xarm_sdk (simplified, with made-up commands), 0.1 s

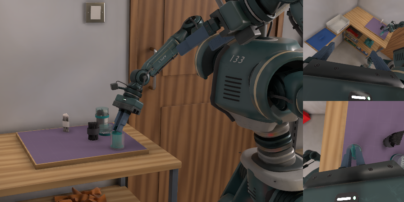R 364 -411 94, 44 25 -86, 50 -87 0, 14. L 340 363 498, 53 -61 -59, -76 -65 -2, 110. Base. Camera 653 1216 608, -24 -94 -24, -97 24 3
right.set_servo_cartesian([363.7, -411.4, 93.8, 180.0, -30.8, 29.8])
right.set_gripper_position(109)
left.set_servo_cartesian([340.4, 363.4, 498.3, -178.5, -53.7, -51.1])
left.set_gripper_position(850)
base.move(0.0, 0.0, 0.0)

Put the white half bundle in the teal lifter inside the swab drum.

right.set_servo_cartesian([364.0, -411.2, 93.6, 179.9, -30.8, 29.8])
right.set_gripper_position(154)
base.move(0.1, 0.0, 0.0)
